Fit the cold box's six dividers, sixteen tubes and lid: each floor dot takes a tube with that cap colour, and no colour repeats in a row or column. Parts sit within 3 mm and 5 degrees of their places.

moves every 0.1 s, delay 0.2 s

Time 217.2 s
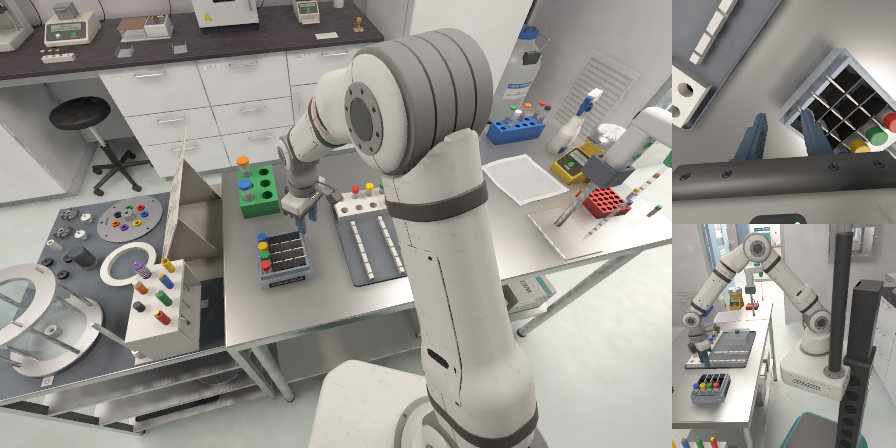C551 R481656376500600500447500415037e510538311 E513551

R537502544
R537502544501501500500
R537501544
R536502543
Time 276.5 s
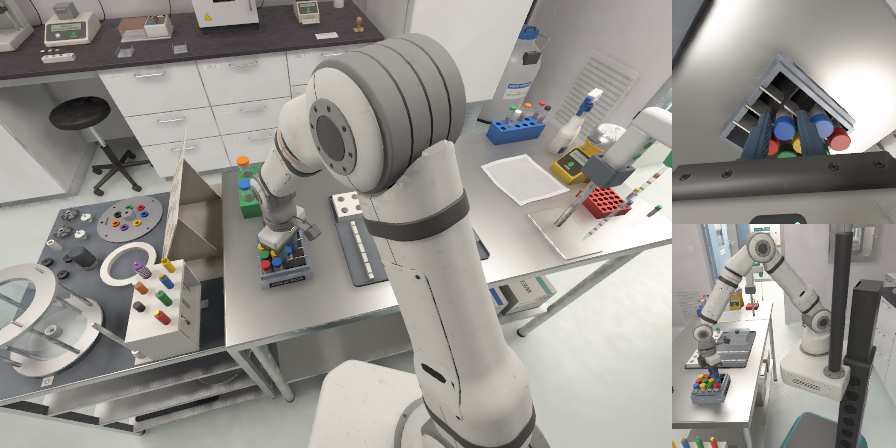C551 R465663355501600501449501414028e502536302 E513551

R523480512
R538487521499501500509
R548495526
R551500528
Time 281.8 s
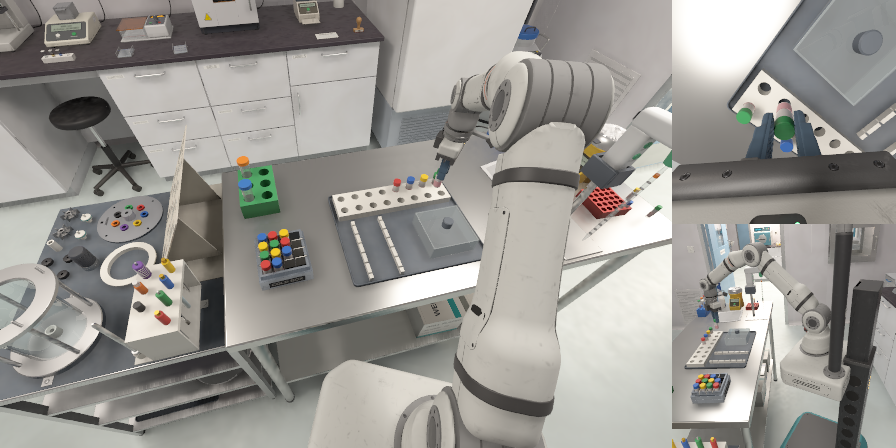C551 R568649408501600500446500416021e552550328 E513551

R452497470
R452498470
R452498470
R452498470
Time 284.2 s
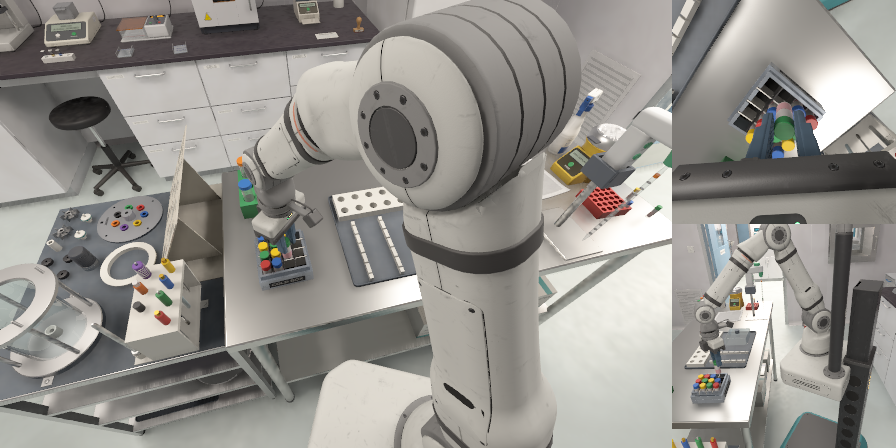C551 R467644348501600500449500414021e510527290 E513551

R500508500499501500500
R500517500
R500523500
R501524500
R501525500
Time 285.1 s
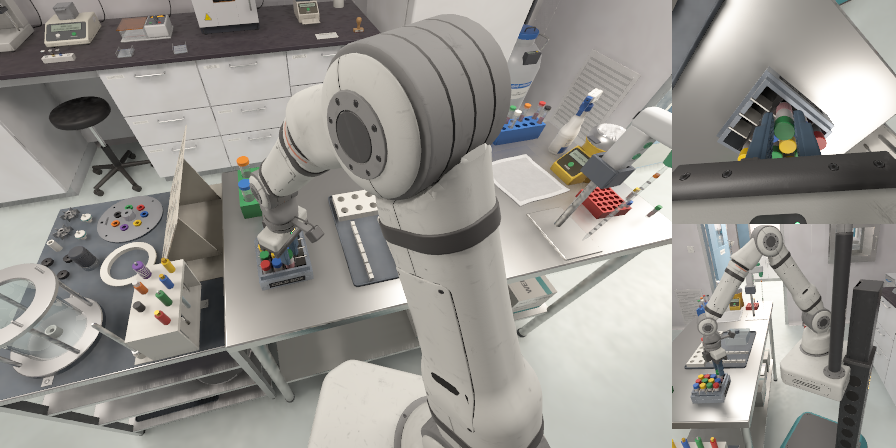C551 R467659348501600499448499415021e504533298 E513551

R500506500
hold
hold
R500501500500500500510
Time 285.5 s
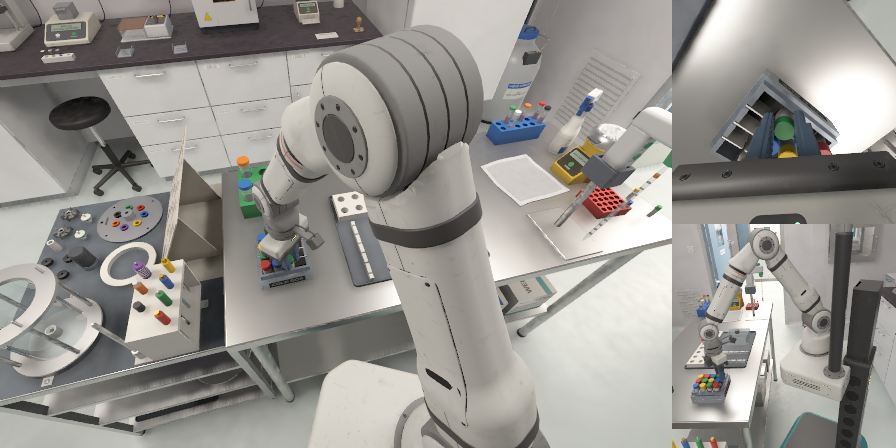C551 R467663348501600499448499414021e503534299 E513551

R500501500500500500507
hold
hold
R500498500
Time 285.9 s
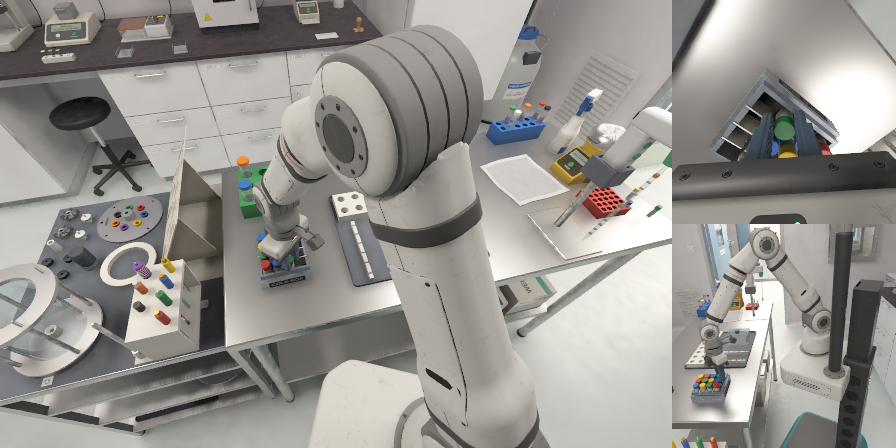C551 R467663348500600499448500415027e503534299 E513551

R500489500
R502481502
R514479510
R527483519500500500509
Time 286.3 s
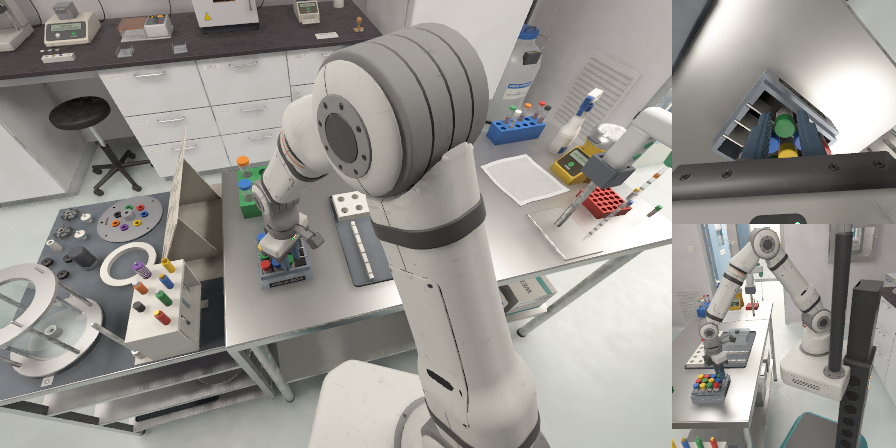C551 R467659348500600499448500415028e505532298 E513551

R538491528
R543498532
R546501534
R546501534
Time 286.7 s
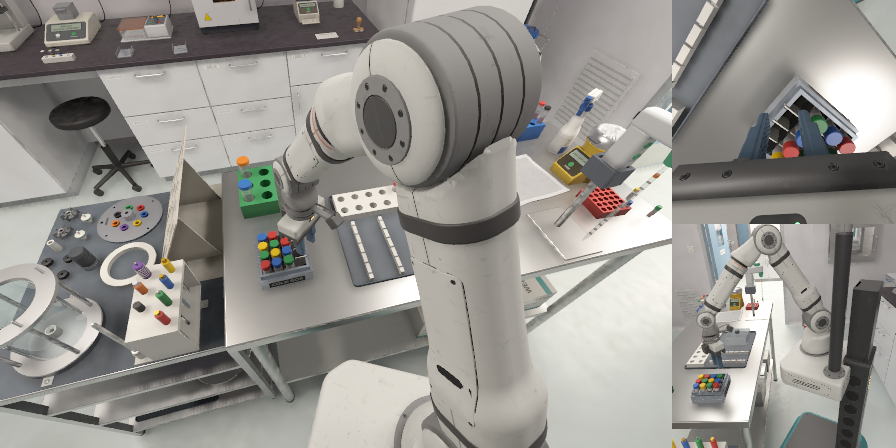C551 R481655358500600499448499415037e512531300 E513551

R546501534
R546502534500501499500
R546502534
R546502534
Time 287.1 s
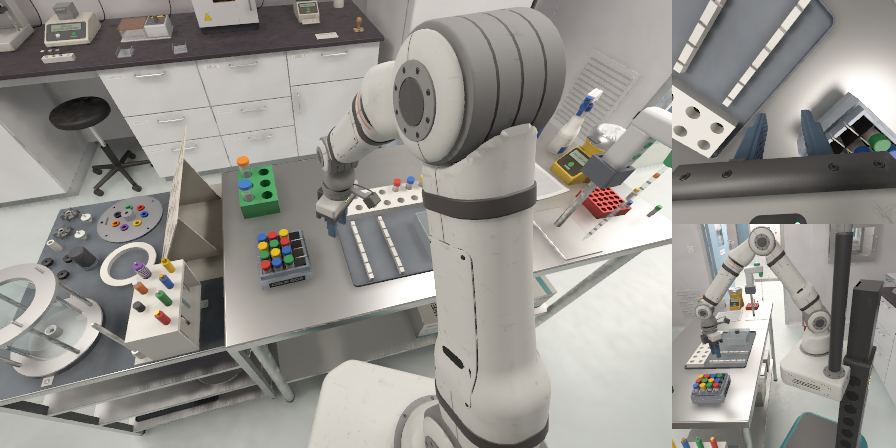C551 R498655370500600499448499415037e518532305 E513551

R546501534501500500500
R545501533
R545501533
R546501533
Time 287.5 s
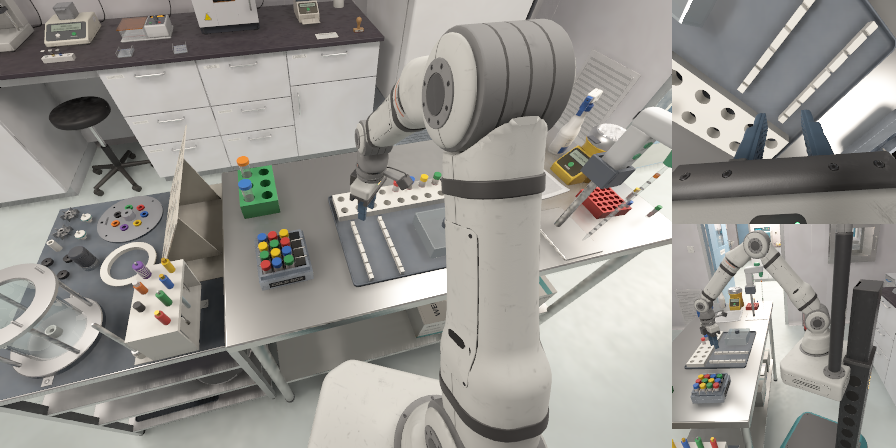C551 R519656385500600499447499415037e528537315 E513551

R546501534
R546501534501501500500
R545501534
R545501534
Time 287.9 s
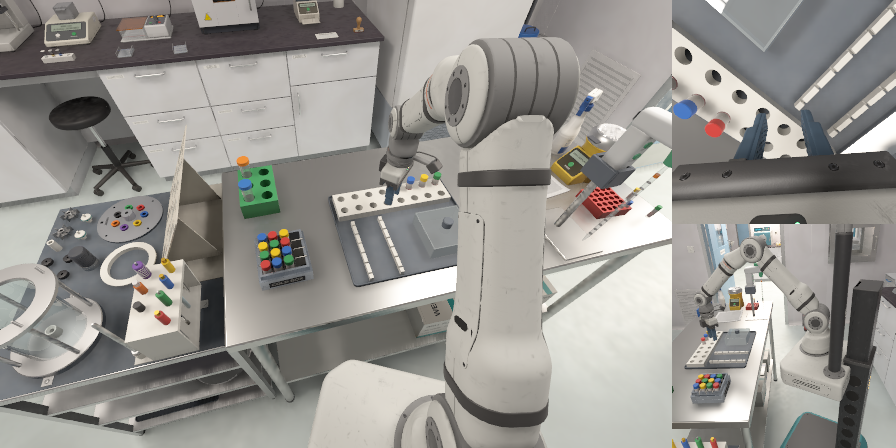C551 R538657399500600499447499415037e537544323 E513551

R545502534
R546502534
R546501533
R544501532
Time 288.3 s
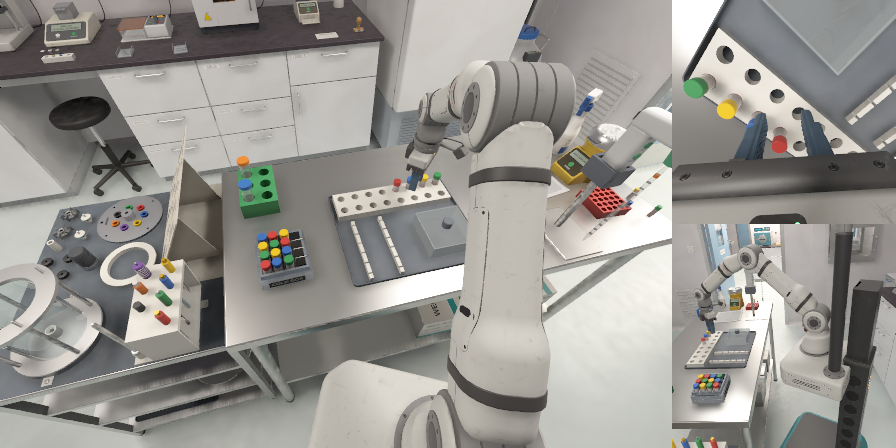C551 R557658413499600499447499415037e547554332 E513551

R537501527500501499500
R528501521
R517500513
R509500507501500500500
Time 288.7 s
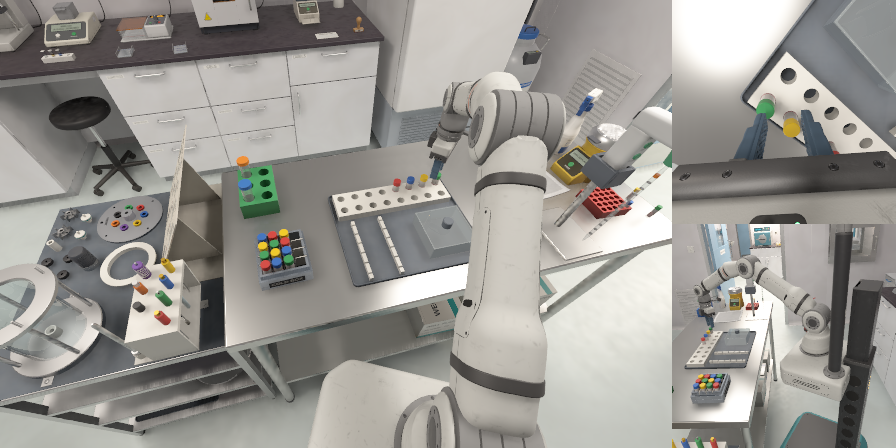C551 R573658424500600499446499416037e554566339 E513551

hold
R501499500
R500499500
hold
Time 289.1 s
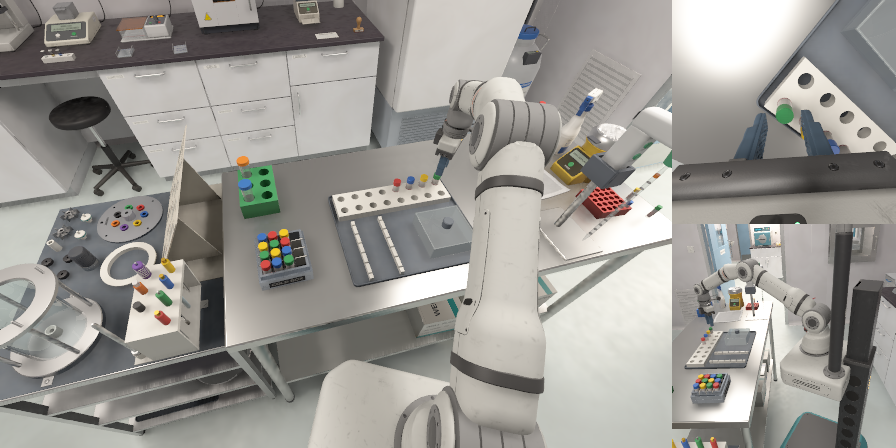C551 R576658425500600500446500416037e556568340 E513551

R500501500
R500506499
R500512499
R499517500
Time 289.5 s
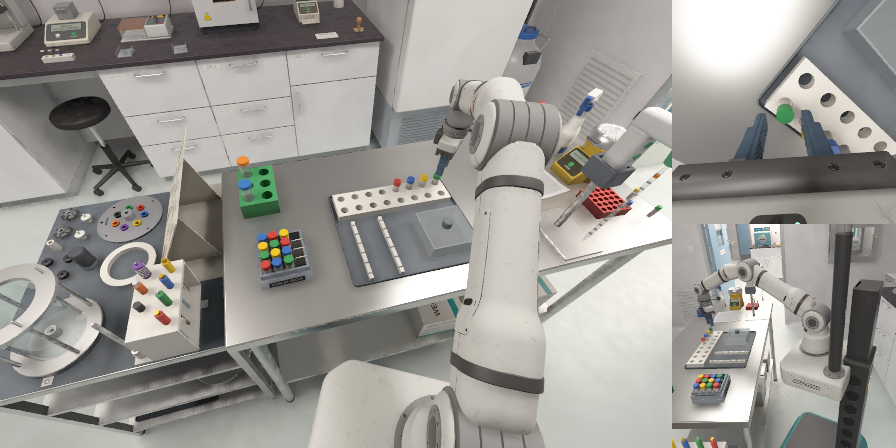C551 R576659426500600500446500416037e556568340 E513551

R499519500
R500515500
R500509500500500500480
R500503500
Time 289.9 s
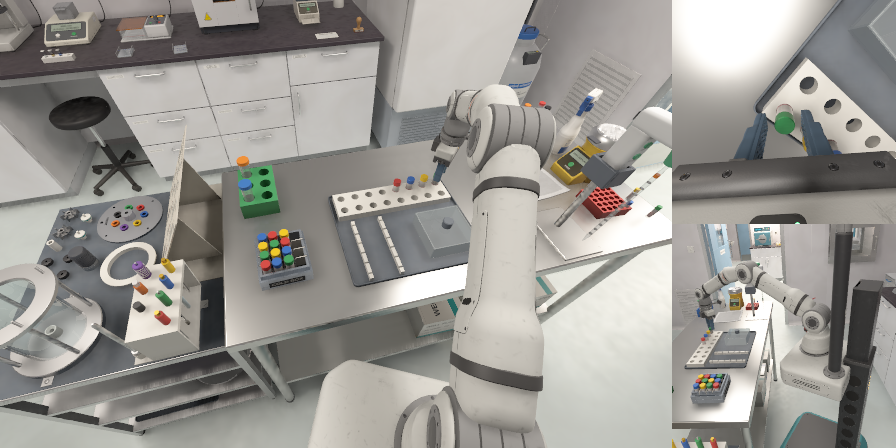C551 R575666425500600499446499416037e556571342 E513551

hold
R500500500
hold
hold
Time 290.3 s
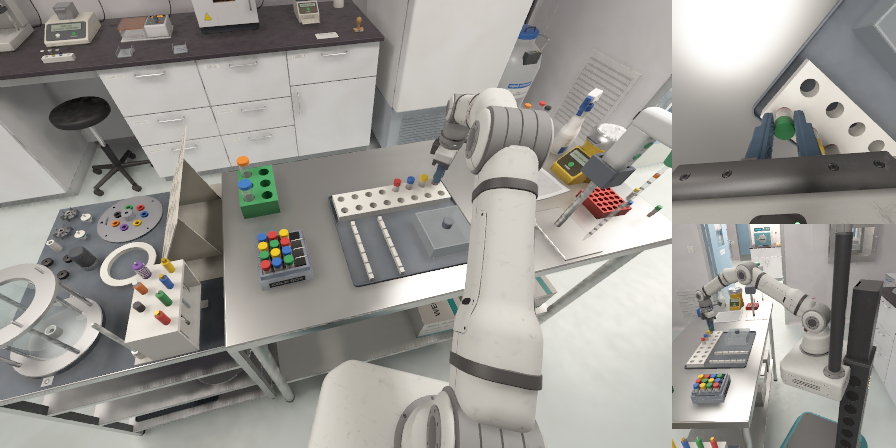C551 R575667425500600500446500416022e556572342 E513551

R500500500500500500495
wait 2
R500494499
R500487499
R500477500
R498471499
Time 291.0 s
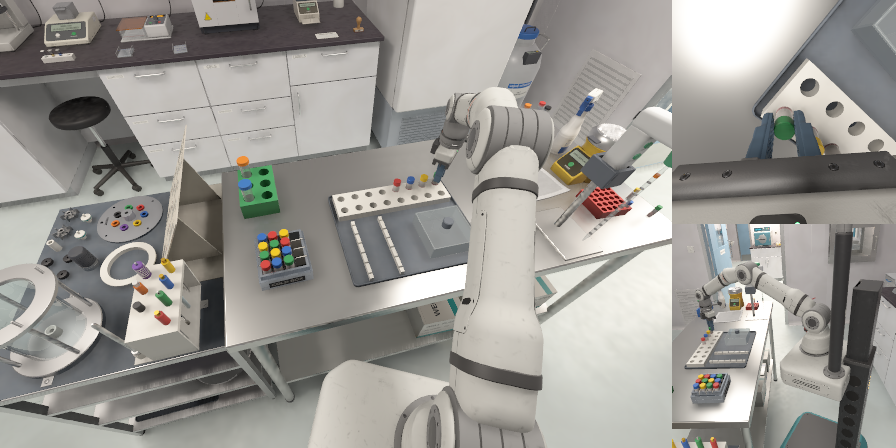C551 R576665425500600500446500416021e556571341 E513551

R489465494
R478464487
R464473480
R455487475500499500500
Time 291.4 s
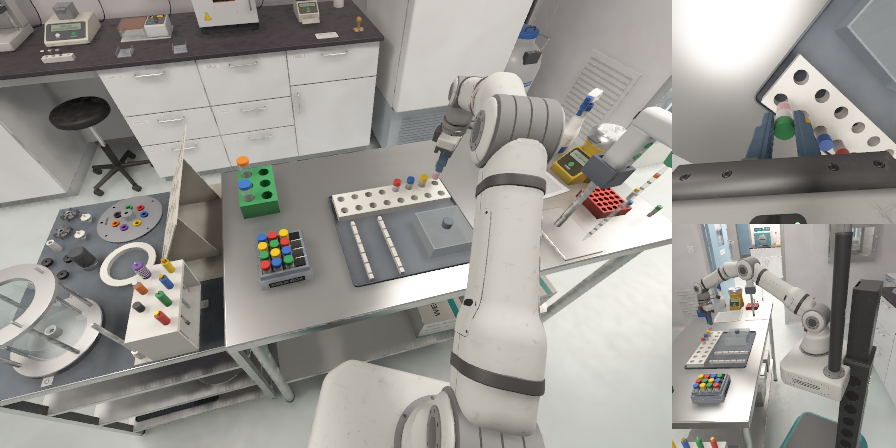C551 R571652423500600500446500416021e553562337 E513551

R450496473
R449498472
R450498472
R450498472
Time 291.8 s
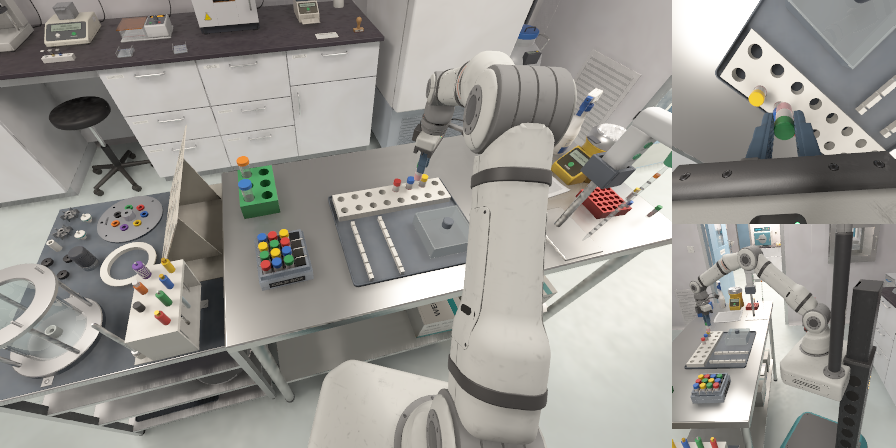C551 R552648413500600500447500415021e543550329 E513551

R450497472
R449497472
R449498472
R450498473499499500500
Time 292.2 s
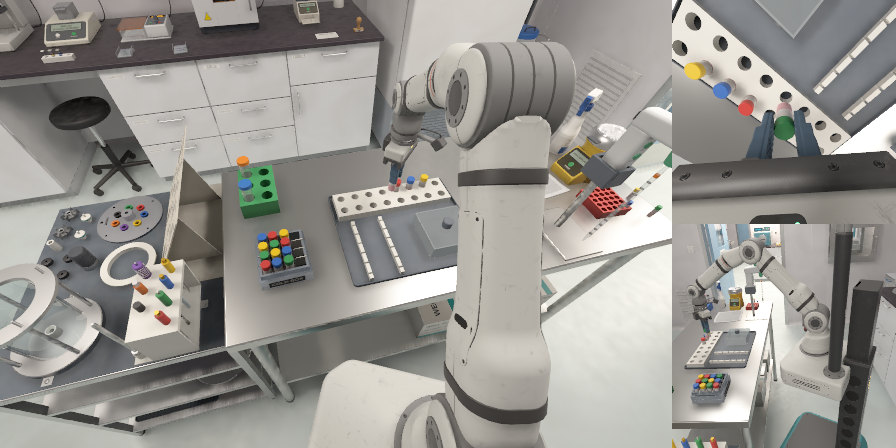C551 R531647402501600500447500415021e534542321 E513551

R450498473
R450497473
R450498472
R450498472
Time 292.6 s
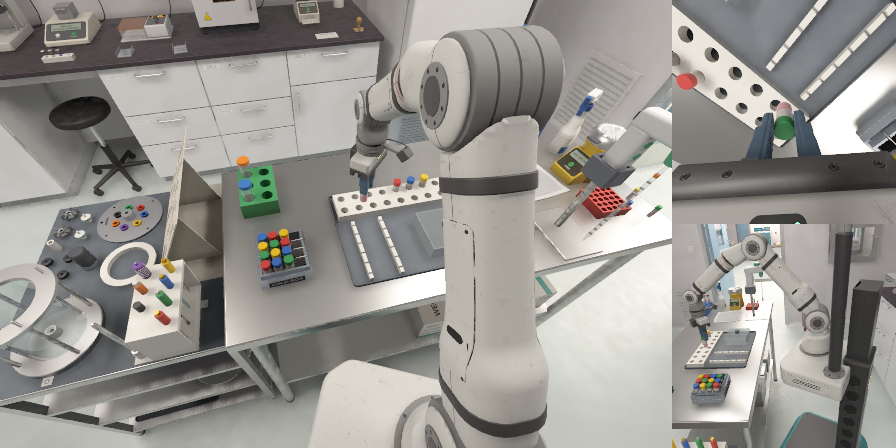C551 R510646391501600500448500415021e524537314 E513551

R449498472
R449497473500499501500
R450498472
R452498473
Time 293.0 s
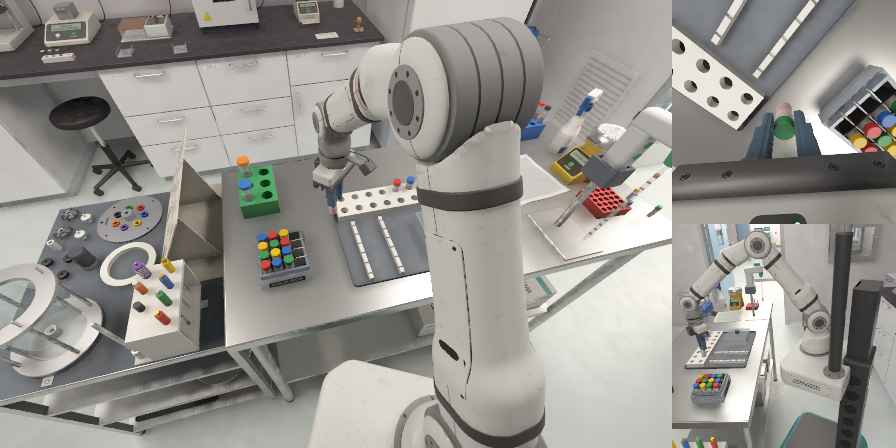C551 R489646380501600500448500415021e516535308 E513551

R459498477
R468498482
R480499489
R489499495
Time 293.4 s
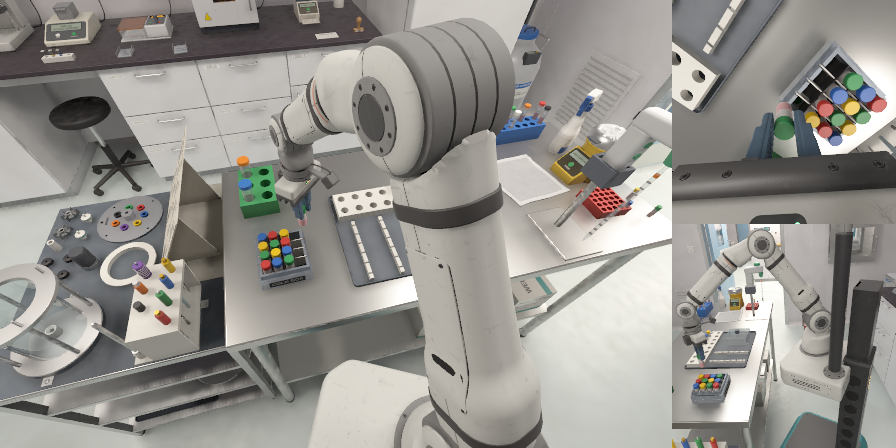C551 R472645371501600500448500414021e509534304 E513551

R496500498
hold
hold
hold
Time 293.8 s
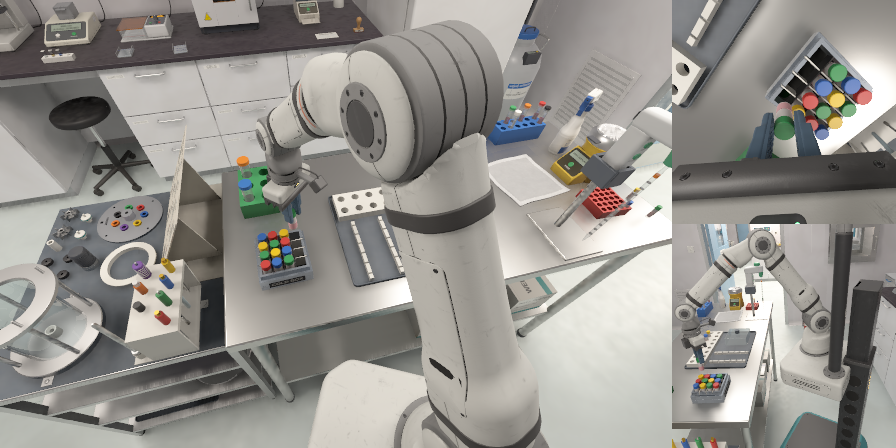C551 R469645370500600500448500414021e508534303 E513551

R500507500
R500515500499499499500
R500522500
R500524501500500500500
R501525500
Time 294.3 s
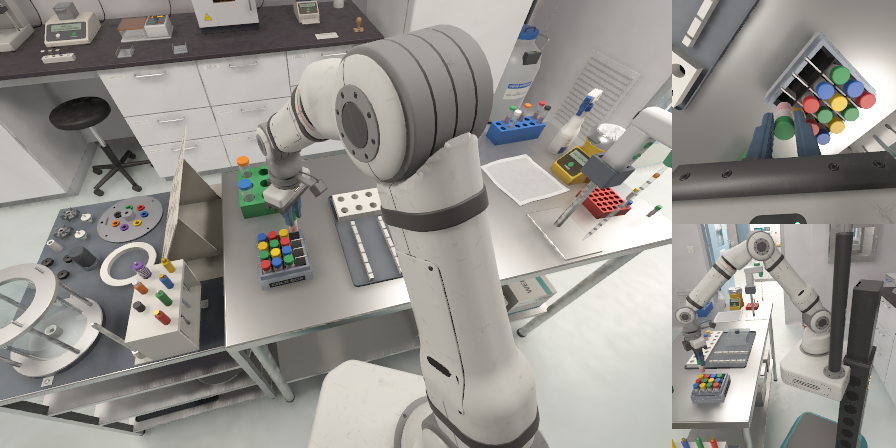C551 R469649370501600499449499414021e507535304 E513551

R501525499
R500521500
R500516500
R500509500
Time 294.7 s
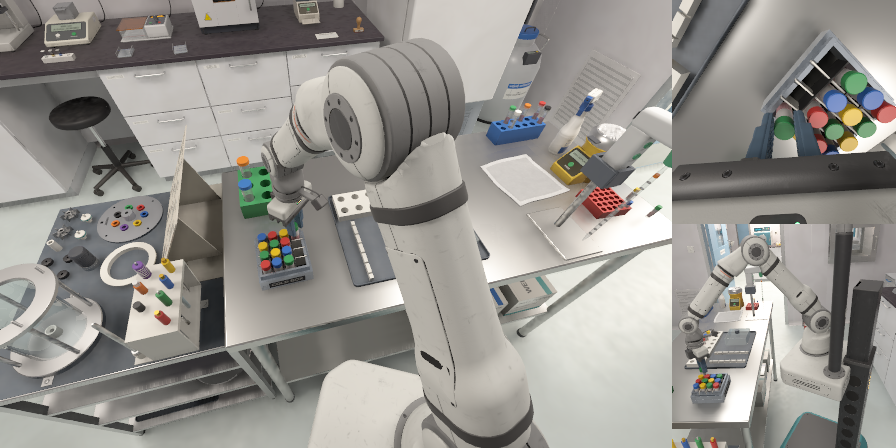C551 R469660370501600499449500414021e504540309 E513551

R500506499
hold
R500501500
hold
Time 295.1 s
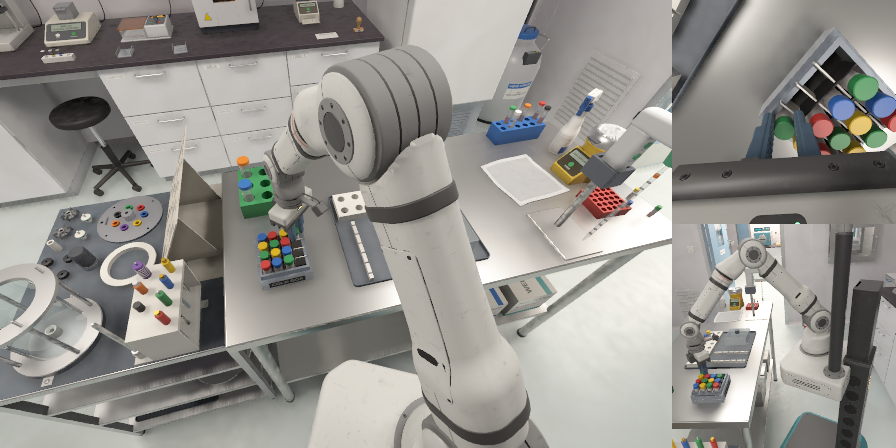C551 R469663370501600499449500414021e503541311 E513551

hold
R500501500500500500510
R500501500500500500507
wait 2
R500494500
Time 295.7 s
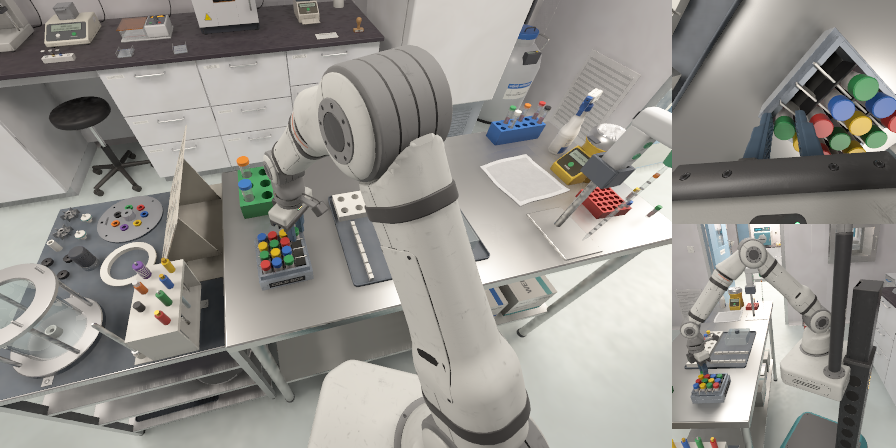C551 R469663370501600499449500414028e503541311 E513551

R500485500
R507479505
R522480513
R536487522500500500509
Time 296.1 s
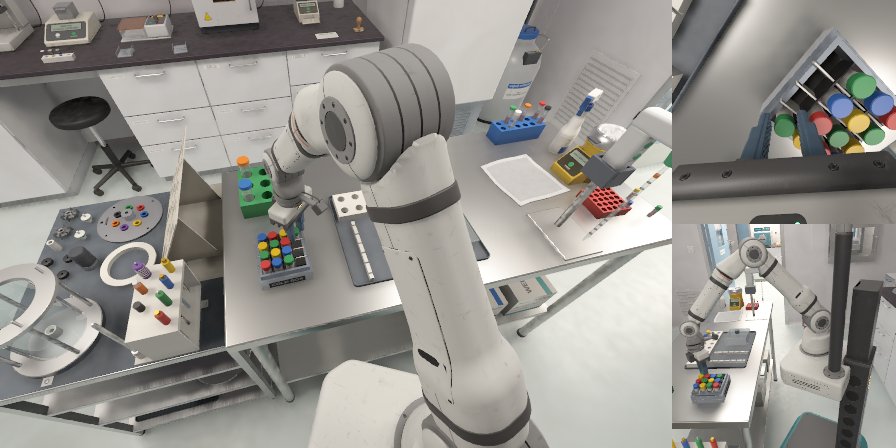C551 R469659370501600499449500414028e505539309 E513551

R544495528
R547500530500501500500
R549502530
R550502530
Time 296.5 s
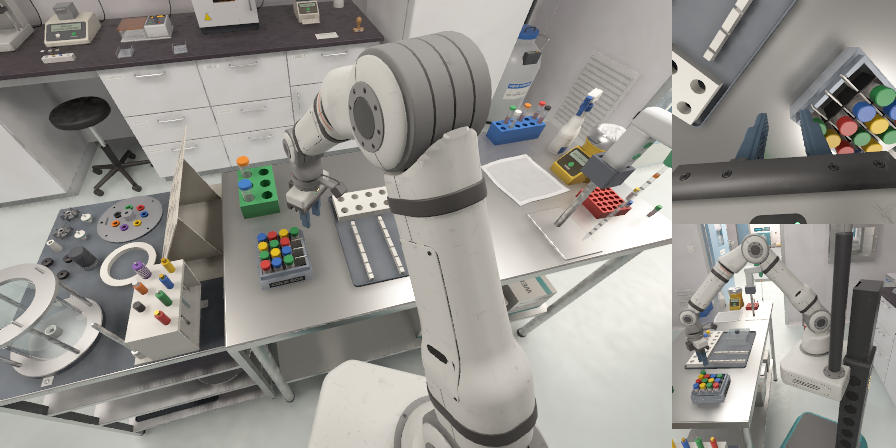C551 R481655377500600499449499414037e511538311 E513551

R549501531
R548501531
R548502530501501499500
R549502530
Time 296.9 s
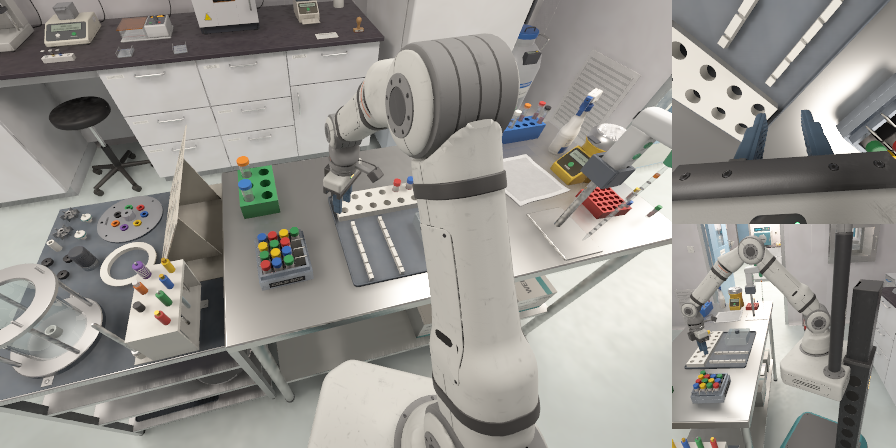C551 R504656391500600499448499415037e522542320 E513551

R549502530
R549501531
R548502530
R548502530500501500500
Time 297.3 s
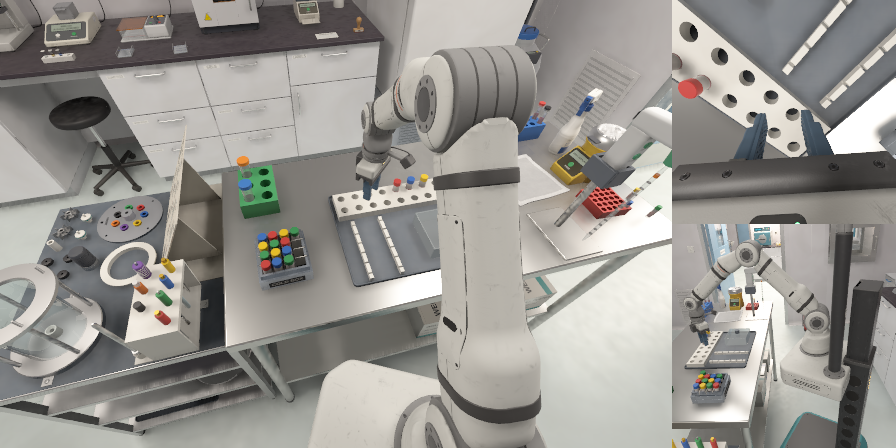C551 R522656402500600499447500415037e529546325 E513551

R548501530
R544501527
R536501522
R525501515
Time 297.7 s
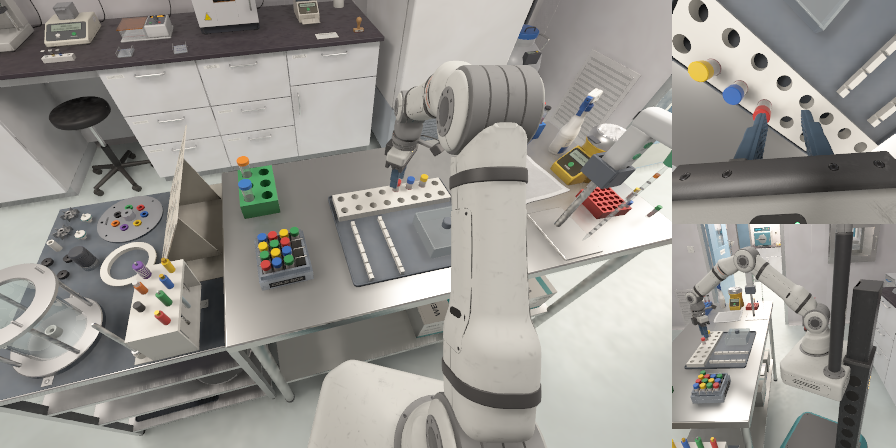C551 R542657414500600499446499416037e539554332 E513551

R514500509
R506500504
hold
hold
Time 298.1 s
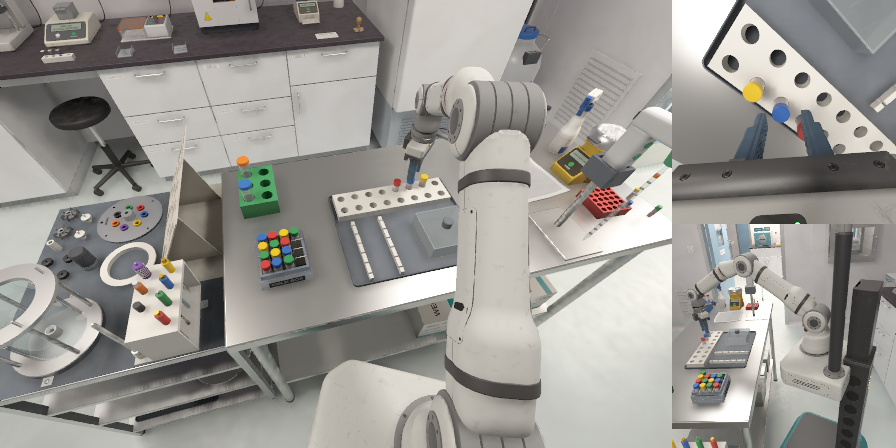C551 R554658421500600499447499416037e545560337 E513551

R500499500
hold
hold
R500506500501501500500
R500513500
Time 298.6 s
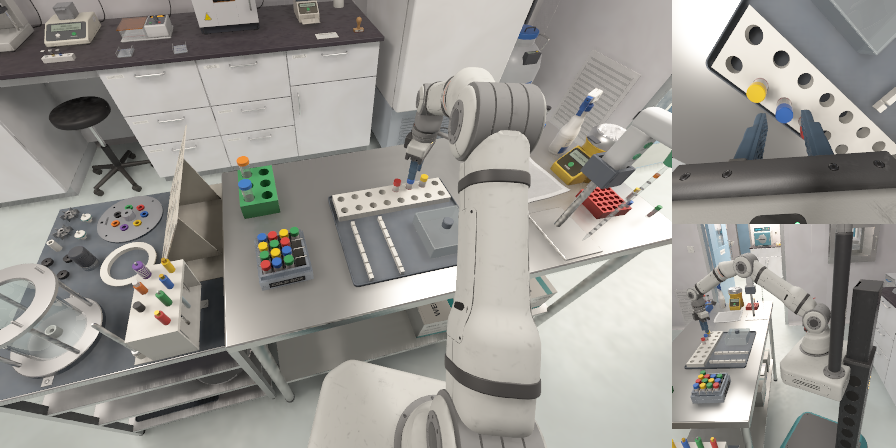C551 R554658421500600499446500416037e545560337 E513551

R500519499
R500520500
R500515500
R500509500500500500480
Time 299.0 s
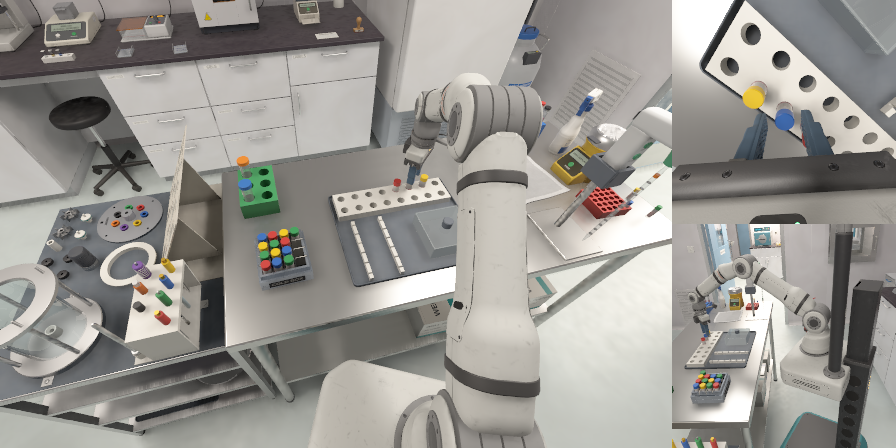C551 R554664421500600500446500416037e545563338 E513551

hold
R500502499
hold
hold
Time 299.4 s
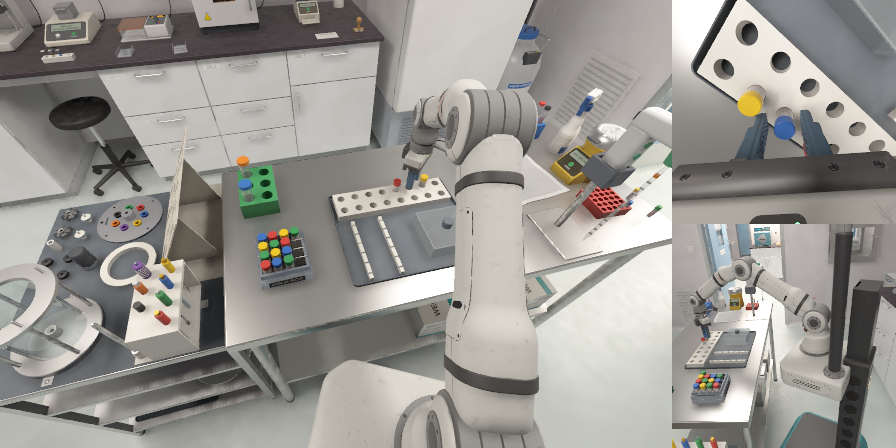C551 R554667421500600500446500416027e545564339 E513551

hold
hold
R500499500500500500495
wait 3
R500494500
R500487500
R500478500
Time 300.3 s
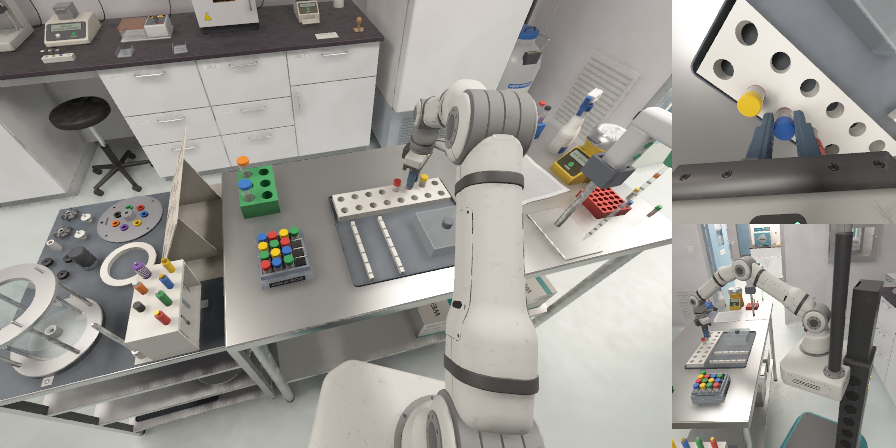C551 R554666421500600500446500416021e545563339 E513551

R498471498
R490465492
R478463484
R465473474
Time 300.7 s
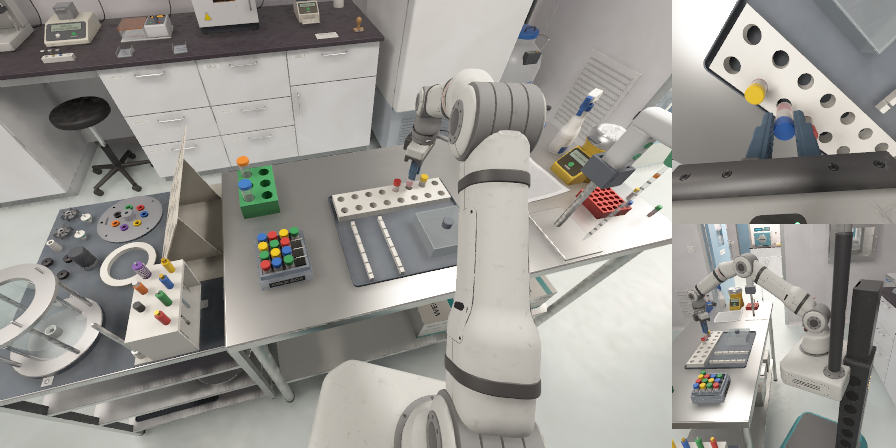C551 R553657420500600500446500416021e545560337 E513551

R456487468500499500500
R452496465
R451497465
R451497465
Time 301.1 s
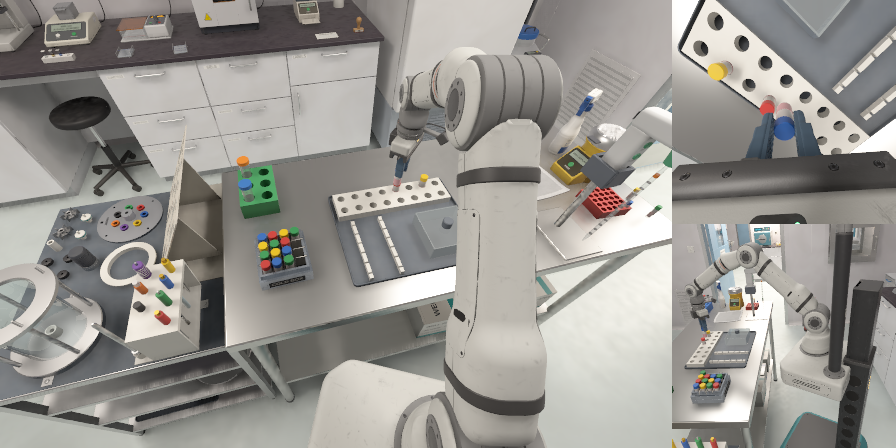C551 R539648410501600501446501416021e538548328 E513551

R451497465499499500500
R451497465
R452497465
R452497465
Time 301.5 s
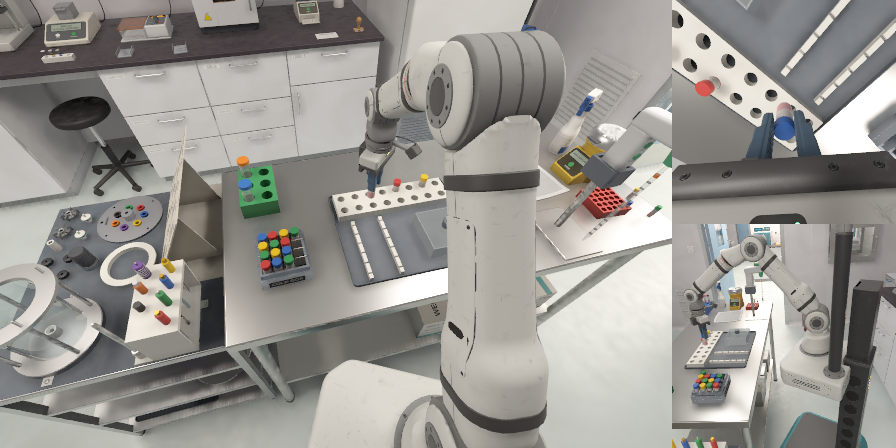C551 R516647394501600500447501415021e527538316 E513551

R452497465
R451498465499499501500
R451498465
R451497465
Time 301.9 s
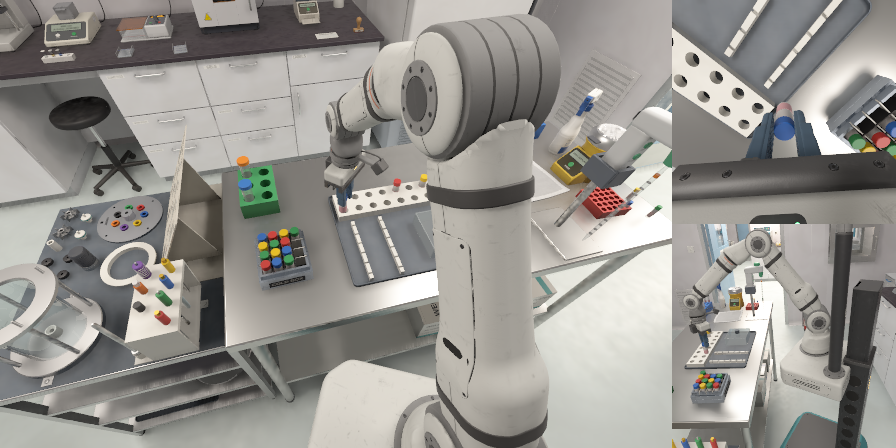C551 R498646382501600500447501415021e521535309 E513551

R453497466500499500500
R459497471
R468498477
R480499485
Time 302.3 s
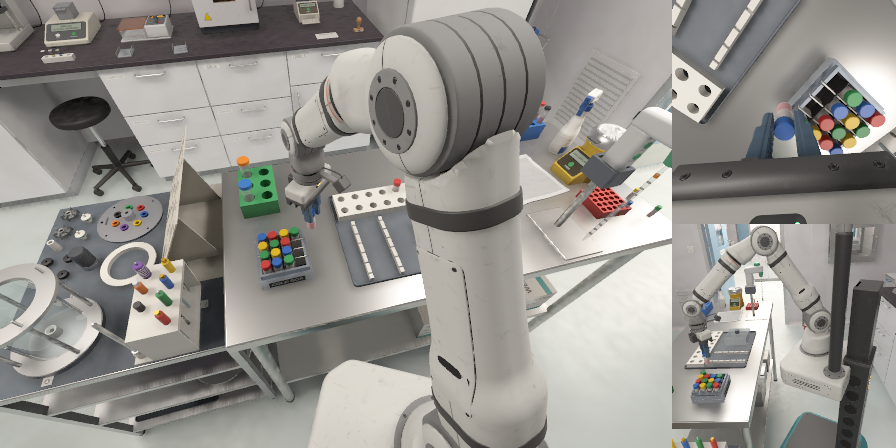C551 R478645368501600500448501414021e513532302 E513551

R490499492
R496499497
hold
hold
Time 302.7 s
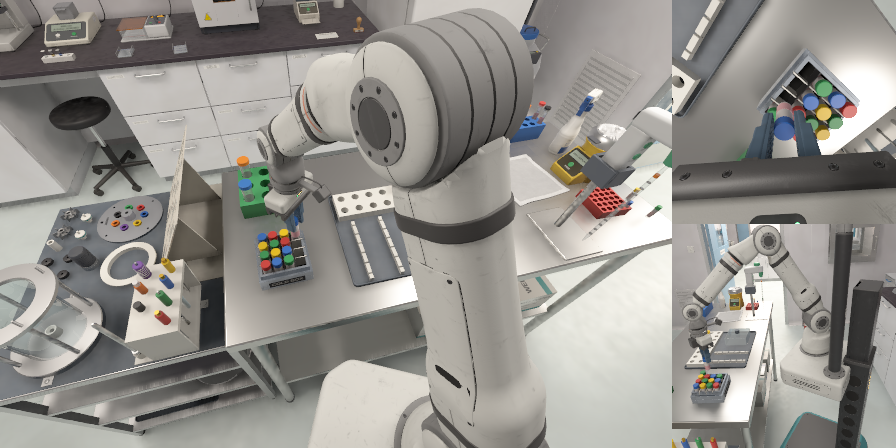C551 R471645363501600500449500414021e509531299 E513551

hold
R501509500
R501518500
R500523500
R500523500
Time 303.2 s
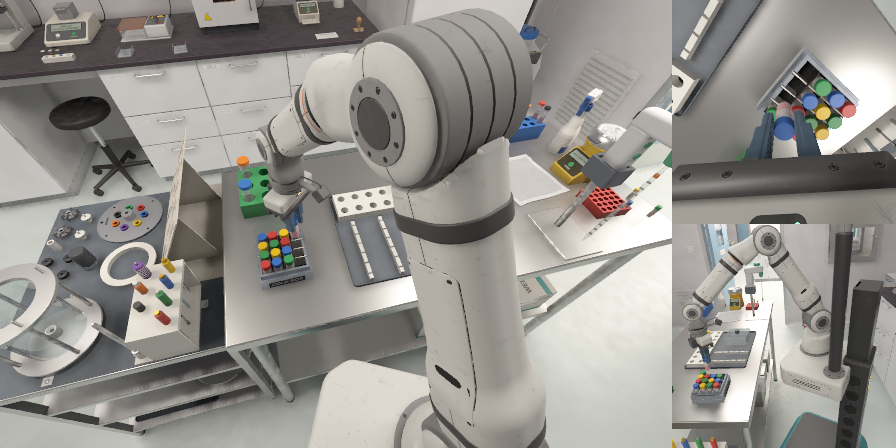C551 R470645363501600500449500414021e509531299 E513551

R500525500500500501500
R500525500
R500521500
R500515500
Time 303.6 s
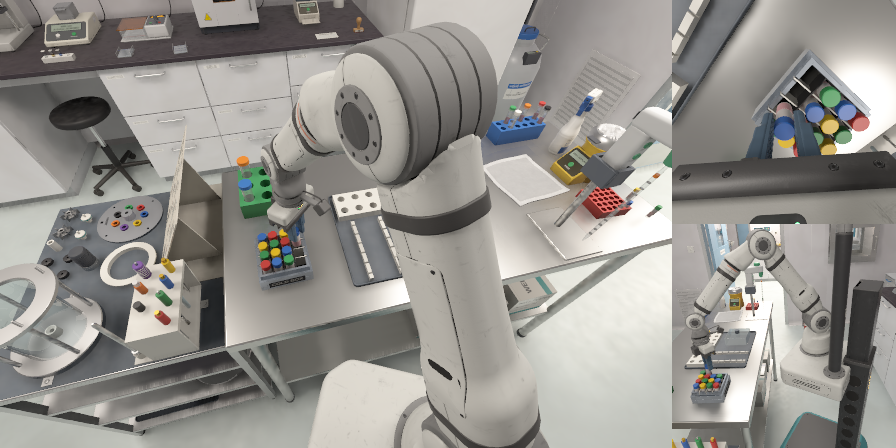C551 R471657363500600500449500414021e506536305 E513551

R500510499
R501506500
hold
R500501500
